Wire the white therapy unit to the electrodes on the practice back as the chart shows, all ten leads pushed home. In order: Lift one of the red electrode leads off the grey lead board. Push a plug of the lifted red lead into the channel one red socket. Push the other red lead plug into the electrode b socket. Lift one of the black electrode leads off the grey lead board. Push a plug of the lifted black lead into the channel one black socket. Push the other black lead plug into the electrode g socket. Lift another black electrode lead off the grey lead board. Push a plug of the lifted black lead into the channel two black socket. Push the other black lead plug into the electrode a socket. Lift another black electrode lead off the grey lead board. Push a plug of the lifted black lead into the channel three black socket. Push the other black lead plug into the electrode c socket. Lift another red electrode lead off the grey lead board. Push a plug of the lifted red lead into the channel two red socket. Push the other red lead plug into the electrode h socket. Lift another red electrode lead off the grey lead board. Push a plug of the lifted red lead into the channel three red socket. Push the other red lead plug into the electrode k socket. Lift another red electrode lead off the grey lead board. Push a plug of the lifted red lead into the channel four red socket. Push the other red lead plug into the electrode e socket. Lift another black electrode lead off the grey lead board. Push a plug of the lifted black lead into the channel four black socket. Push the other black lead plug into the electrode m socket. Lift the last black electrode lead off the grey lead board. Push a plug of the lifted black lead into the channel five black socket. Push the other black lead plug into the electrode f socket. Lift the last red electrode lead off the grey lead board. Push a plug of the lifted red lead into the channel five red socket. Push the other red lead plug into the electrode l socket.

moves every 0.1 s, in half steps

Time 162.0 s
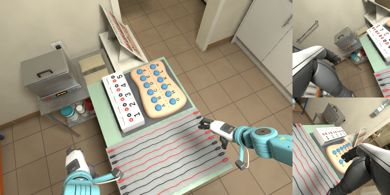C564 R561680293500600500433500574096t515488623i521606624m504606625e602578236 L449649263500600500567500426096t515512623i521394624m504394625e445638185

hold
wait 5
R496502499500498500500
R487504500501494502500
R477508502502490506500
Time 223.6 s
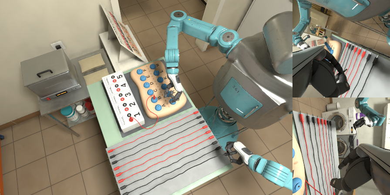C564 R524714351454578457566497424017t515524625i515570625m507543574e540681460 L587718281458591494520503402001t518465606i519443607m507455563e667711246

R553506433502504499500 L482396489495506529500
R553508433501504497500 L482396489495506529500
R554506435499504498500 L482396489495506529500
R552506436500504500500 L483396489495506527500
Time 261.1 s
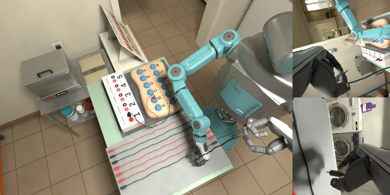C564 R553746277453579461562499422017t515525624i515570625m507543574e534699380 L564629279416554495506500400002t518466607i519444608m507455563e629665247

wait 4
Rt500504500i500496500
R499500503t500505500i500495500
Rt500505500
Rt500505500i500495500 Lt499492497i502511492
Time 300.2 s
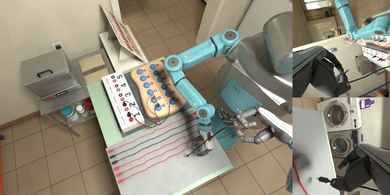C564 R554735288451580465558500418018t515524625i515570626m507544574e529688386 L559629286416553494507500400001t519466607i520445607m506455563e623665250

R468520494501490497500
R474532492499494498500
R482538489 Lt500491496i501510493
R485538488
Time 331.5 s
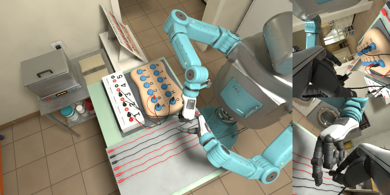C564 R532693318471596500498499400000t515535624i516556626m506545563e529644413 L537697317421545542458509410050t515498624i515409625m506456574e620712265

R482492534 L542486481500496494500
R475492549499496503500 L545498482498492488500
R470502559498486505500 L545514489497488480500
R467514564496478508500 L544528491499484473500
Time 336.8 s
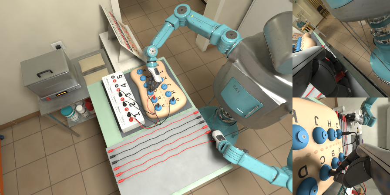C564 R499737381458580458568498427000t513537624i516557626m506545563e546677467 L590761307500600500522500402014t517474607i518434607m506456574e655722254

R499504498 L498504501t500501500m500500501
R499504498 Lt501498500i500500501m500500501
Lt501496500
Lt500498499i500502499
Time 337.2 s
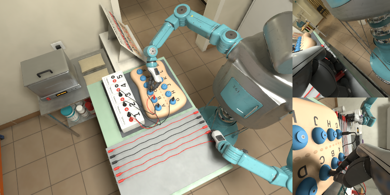C564 R499737381458581458568498427000t514536624i516557626m506545563e546677467 L589762307500600500522500402014t517474606i518434607m506456575e655722254

Rt503524490i504474488 Lt500495498i501506498m500500497
Rt501508497i501491497 Lt500492498i501509497
Rt500499500i500501500 Lt501492498i502508497m500500497
Rt500499500 Lt501501502i500499502m500500502
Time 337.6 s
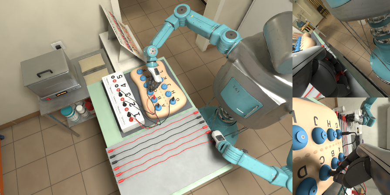C564 R499737381458581458568498427001t514535624i516557626m506545563e546677467 L589762307500600500522500402004t517468605i519442605m506457572e655722254

Rt500499500i500502500 Lt500503502i499497503
Rt501498500i500502500 Lt500501500i499500501m500500501
Rt500495500i499506499m500500502 Lt500498499i500504499m500500498
Rt501489500i499511499 Lt500496498i501505498m500500497
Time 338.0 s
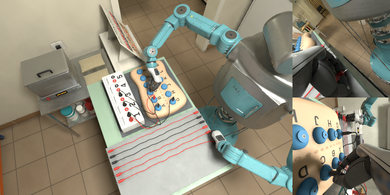C564 R499738381458581459568498427005t514532624i516560626m506545563e546677467 L589762307500600500522500402005t518469605i518441607m506457573e655722254

Rm500499507 Lt501496499i501504499m500500497
Rt501495500i499506500m500499504 Lt501495499i501504499m500500497
Rm500499507 Li501505499m500500497
Rm500500505 Lt500496499m500500497
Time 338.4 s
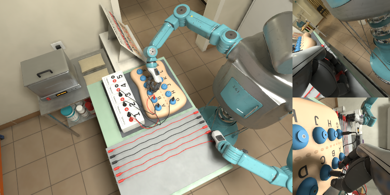C564 R499738381458581459568498427018t515524624i515570625m506543569e546677467 L589762307500600500522500402002t518467605i519442607m507457569e655722254

Rm500500505 Li501506498m500500497
R501496502 Lt500496498m500499498
R503492501m500500502 Lt500498499i500503499
R503486501 Lm500500501
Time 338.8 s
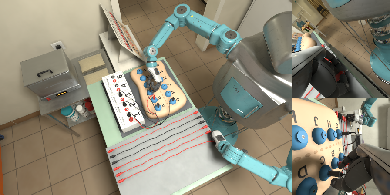C564 R499737381458581458569498427017t515524624i515570626m506543574e546677467 L589762307500600500522500402002t518466606i519443608m507456566e655722254

R503482503
R504474505 L500498500
R505466507 L500492500
R506456506 L500484500
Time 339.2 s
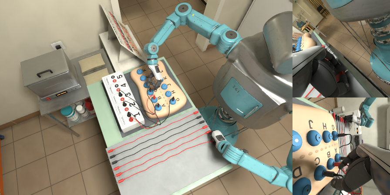C564 R500731382458581459568498427017t515524624i515570626m506543574e548676469 L589761307500600500522500402001t518466606i519443608m507456567e655722254

R506448506 L498474501498500501500t500497499i501505498m500500501
R509442507 L493458498498502507500i501506498
R510440505 L487444498498502513500t500496498i501506497
R516446497 L477430495496502520500t500495498i501507497m500500499
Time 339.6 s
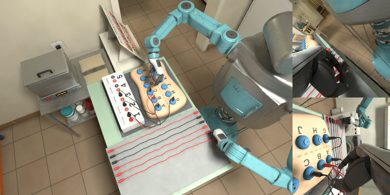C564 R502719384458581459568498427017t515524624i515570626m506543574e551675471 L588752307495600499521500402001t518466606i519443608m507456568e654720252

R521456482 L469418496497504527500t500494497i501508496
R531474466500502500500 L465410495496506531500
R537488455500504500500 L465408495496506531500t500492496i501508495m500499498
R542498445500504500500 L468406492496504531500i502509495
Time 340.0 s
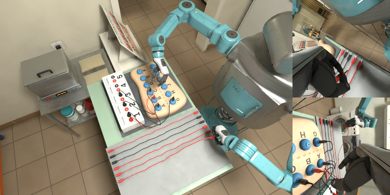C564 R508713377457581460567499426017t515524624i515570626m506543574e550674471 L580734306474597497517501402001t518466606i518444608m507456567e649714250

R545504440500504500500 L471404489496504531500
R548506437498504501500 L473400488496504531500t501491496i502510494m500500498
R548506437498504501500e474490475 L475398488497504528500e487480492
R548508437500504500500e468486469 L476396487497504528500e476458487
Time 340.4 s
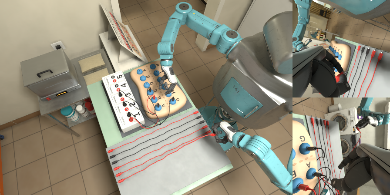C564 R518714364456581461565499424017t515524624i515570626m506543574e545674466 L573712303453588495514502401001t518466607i518444608m507456564e645707247

R548506437500504500500 L478396486495504527500
R546508437500504500500 L478398484495504527500t500490495m500499499
R546506437500504500500 L476396487497504528500
R548506437498504501500 L476396487497504528500
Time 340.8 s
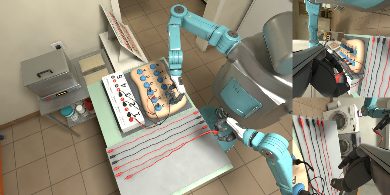C564 R528716351454581463562499422017t515524624i515570626m506543574e537671457 L568689300436577494511502401002t518466607i518444608m507455563e639697245

R548506437498504501500 L476398487495504529500
R548506437500504500500 L476398487495504529500
R546506437500506500500e463492424 L476398487497504528500
R549508439e467496418 L481402488498502524500
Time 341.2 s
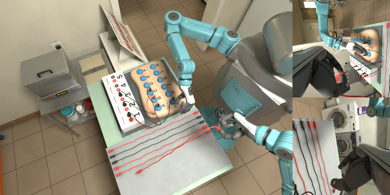C564 R538717337452580464560500420017t515524624i515570626m506543574e529669442 L562667297422562495507501400002t518466607i518444608m507455563e633688245

R549508439500504500500e472500412 L486410490498502520500
R546506437500504500500 L490420495498502511500
R544506438498504501500 L495430498498500507500
R543510441500504500500 L493444498
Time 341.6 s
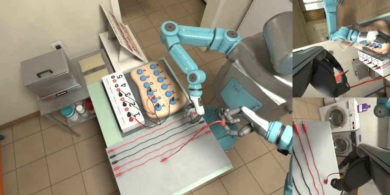C564 R547718324451580466557500418017t515524624i515570626m506543574e523670423 L559649296416554495506500400002t518466607i518444608m507455563e628677246

R537510443500504500500 L490454495
R526516447 L487464494
R515520452498502501500 L485470494500500500500
R505524458 L485474493
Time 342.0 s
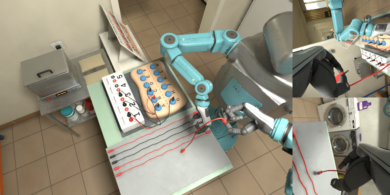C564 R553722312450580467555500417017t515524624i515570626m506543574e523674407 L557640295416554495506500400002t518466607i518444608m507455563e625671248

R499528460 L485474493
R495530461e505512466 L487472494
R494530464e506512468 L490470495
R494528464 L495470498
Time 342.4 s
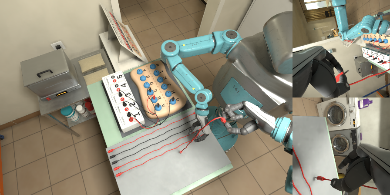C564 R552728304450580467555500417017t515524624i515570626m506543574e524677399 L554634294416554495506500400002t518466607i518444608m507455563e623666250

R495528466 L497470499
R496524470 L500476500
R495520474 L500484500
R496516482
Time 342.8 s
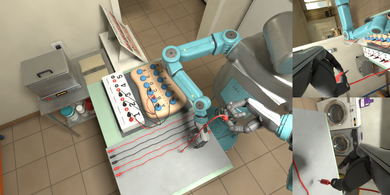C564 R551733297450580467555500417017t515524624i515570626m506543574e525681394 L554629293416554494506500400002t518466607i518444608m507455563e622662251

R498510488
hold
hold
hold
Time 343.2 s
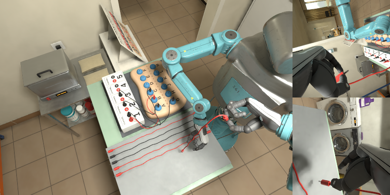C564 R551734296450580467555500417017t515524624i515570626m506543574e526682393 L554629293416554494506500400002t518466607i519444608m507455563e622661252

hold
hold
hold
hold
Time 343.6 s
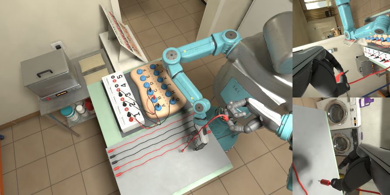C564 R551734296450580467555500417017t515524624i515570626m506543574e526682393 L554629293416554494506500400002t518466607i519444608m507455563e622661251

hold
hold
hold
hold
R485502499500492500500
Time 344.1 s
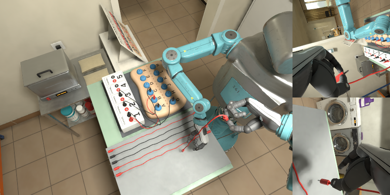C564 R551734296450580467555500417017t515524624i515570626m506543574e526682393 L554629293416554494506500400002t518466607i519444608m507455563e622661252

R469504496498486501500
R466514493498488501500
R473526490498492501500
R479536488 L500500500
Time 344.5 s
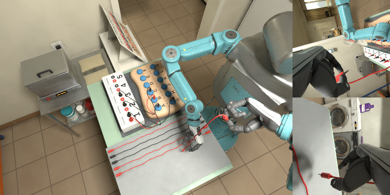C564 R545737294453579462562499421017t515524624i515570626m506543574e525681395 L554629293416554494506500400002t518466607i519444608m507455563e622661251

R485538488
R488534489
R490528491
R494516496
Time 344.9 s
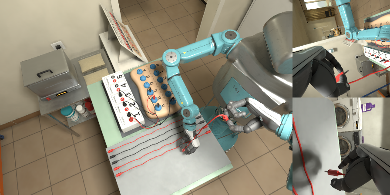C564 R542745292453579462562499422017t515524624i515570626m506543574e526685393 L554629293416554494506500400002t518466607i519444608m507455563e622661252

hold
hold
hold
R501500502t500504500i500494500
R503500501502500499500
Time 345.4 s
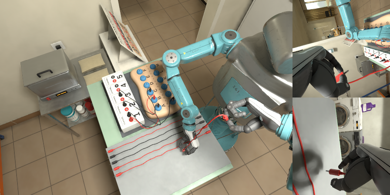C564 R542745292453579462562499422016t515525624i515569626m506543574e526686393 L554629293416554494506500400002t518466607i519444608m507455563e622661252

R503500501t500504500i500494500
Rt500504500i500494500
Rt500504500i500494500
Ri501494500
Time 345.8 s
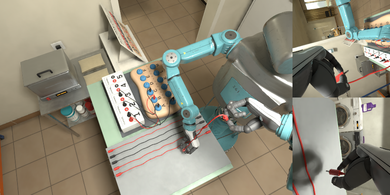C564 R542745292453580462562500422007t515530624i515561626m506543574e526685393 L554629293416554494506500400002t518466607i519444608m507455563e622661252

Rt500504500i501495500 Li502510493
Rt500504500
Rt500504500
Rt500502499i500495498
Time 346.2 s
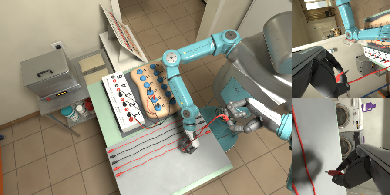C564 R542745292453580462562500422002t515533625i516558626m506543574e526685393 L554629293416554494506500400002t518466607i519444608m507455563e622661252

Rt501508497i502488496m500500498
Rt502514495i503483493m500500497
Rt502516495i503484494
R500498500t502519493i503482492m500500497 Lt501489494i503512492
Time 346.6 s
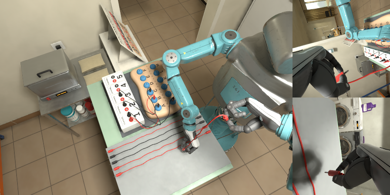C564 R542745292453580462562500422001t515533624i517555625m506543572e526685393 L554629293416554494506500400002t518466607i519444608m507455563e622661252

R499488503t502521492i503481491m500500497 Lt501488494
R496472508t503521492i503479491m500500497 Li503513491
R493450515m500500497 L501506502
R488432521m500500497 L499514504500502500500
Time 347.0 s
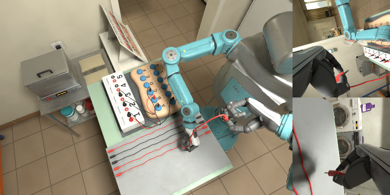C564 R542739294453580462562500422000t514534624i517555625m506543568e525681395 L554630294416554494506500400002t518466607i519444608m507455563e622662251

R476430527500504500500 L499526504501504502500
R459438535500508500500m500500497e491446548 L498538507501506502500
R440454546499510498500e494456555 L497552510499508503500
R423466554499514498500e494468570 L498560511499510504500
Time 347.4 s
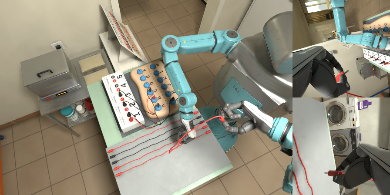C564 R533726301451580464559499419000t514534624i517555626m506544565e523671405 L553637295415552498502500400002t518466607i519444608m507455563e622669250

R412474558499516498500m500501498e498478568 L498566511499512504500
R410476559499516498500e502480567 L498568511501512504500
R408476559498518501500e505480564 L498568513501512502500
R408476559498518501500e507484557 L498570513499512503500
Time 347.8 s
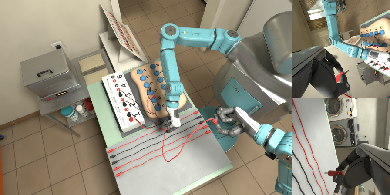C564 R514721314448580469548497412001t514534624i517555626m506545563e523666419 L553651298413550505494500400002t518466607i519444608m507455563e624682249

R408476559499518498500e508494552 L496570512499512503500
R408476559499518498500e509498550 L496570512499512504500
R410476559500516500500e509498545 L496568514499512504500
R410476559500516500500t505521492e509498539 L498568513499510503500
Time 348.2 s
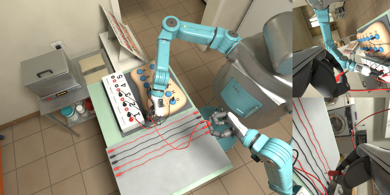C564 R495716327445580475537496407001t514534624i517555626m506545563e525665430 L552666301413547512485499401002t518466607i519444608m507455563e627695250

R408478559499516498500e509500531 L498570511501510502500
R410482559499516498500t503521492i503478490 L496568512501512504500
R415498559498512501500 L498568513499512504500
R420516555500508500500 L498570513499512504500
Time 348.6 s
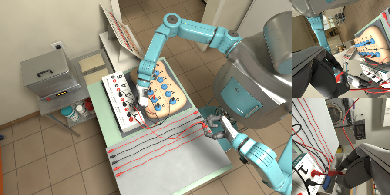C564 R476713340444580480527495404000t514534624i517555626m506545563e527667435 L552681304413545520477499403002t518466607i519444608m507455563e632706252

R430532548500504500500 L496568512499510504500
R445542538 L496564512499510503500
R468548524 L497556510499508503500
R484550510 L498544507501508502500
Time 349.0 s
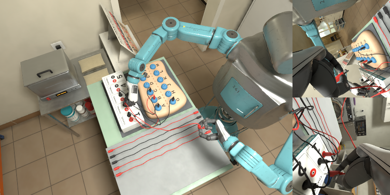C564 R464721348444580481525495403000t514534624i518555626m506545563e526673436 L551694307413542526470497404002t518466607i519444608m507455563e636715255

R494540502 L499530504
R500526500e499502498 L499520504500502500500
R500512500
hold
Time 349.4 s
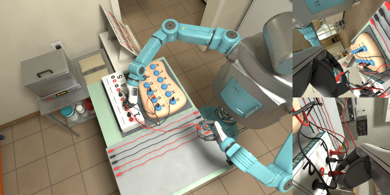C564 R464727349443580481525495403000t513535624i518555626m506545563e526675435 L551699308413542528468497405002t518466607i519444608m507455563e637718256

hold
hold
hold
R501502502493500498500
R499504503483500495500
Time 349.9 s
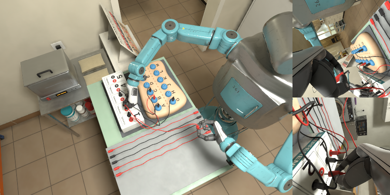C564 R464727349444580480525493403000t513535624i518555626m506545563e526676436 L551699308414542528468497405002t518466607i519444608m507455563e637718256

R497504503479500495500
R496502501481500494500
R498502501488500496500
hold
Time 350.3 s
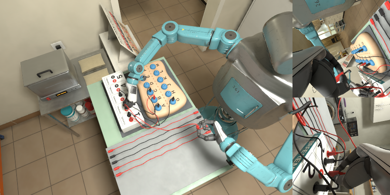C564 R463727349447579470524480405000t513535623i518555626m506545563e527681438 L551699308414542528468497405002t518466607i519444608m507455563e637718256

hold
hold
R500506500
R500510500499500498500
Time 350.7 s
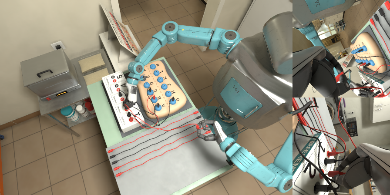C564 R463728349447579469524480405000t513535623i518555626m506545563e527681438 L551699308414542528468497405002t518466607i519444608m507455563e637717256

R500510500
R500508500
R498508501
R498510501
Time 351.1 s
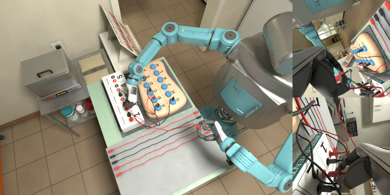C564 R463730349447579469524479405000t512535623i518555626m506545563e527682438 L551699308414542528468497405002t518466607i519444608m507455563e637718256

hold
hold
hold
R499510503496500499500t506528488i505471484
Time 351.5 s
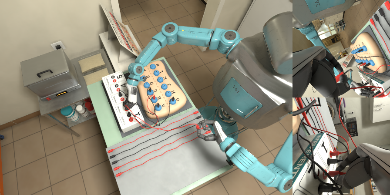C564 R463730348447579469524479405000t512535623i518555626m506545563e527683438 L551699308414542528468497405002t518466607i519444608m507455563e637718256

R499518504t506529487i505469483
R499522504t506530487
R499522503
R499526504500500500500
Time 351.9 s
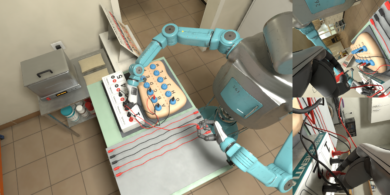C564 R463732349447578467524477406000t510536623i516555625m506545563e528685438 L551699308413542528468497405002t518466607i519444608m507455563e637717256

R499528504
R498526505
R497518503
R498510501
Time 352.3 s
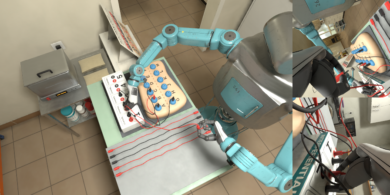C564 R464734349447578467524476406000t510536623i516555626m506545563e528686438 L551699308413542528468497405002t518466607i519444608m507455563e637718256

R498504501i507467483
R498504501
hold
Rt508531486i507467482
hold
Rt508530487
Rt507522492i505477489m500500502
Rt505505498i501496497m500500504
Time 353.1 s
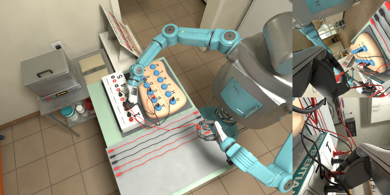C564 R464733349447578467524477406000t511535623i516555626m507545563e528686438 L551699308413542528468497405002t518466607i519444608m507455563e637718256

Rt504492501i499511499m500499509
Rt505490501i499513499
Rt505489501i499513499
Rt503491501i499507501m500500503
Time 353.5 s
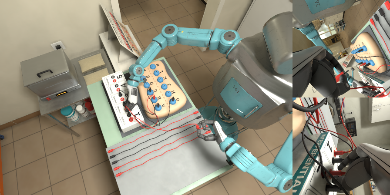C564 R463734349447578468524477406011t515529624i515567625m507543572e528686438 L551699308414542528468497405002t518466607i519444608m507455563e637718256

Rt502492501i500501501
Rt500493501
R501494502i500498500
R501486504
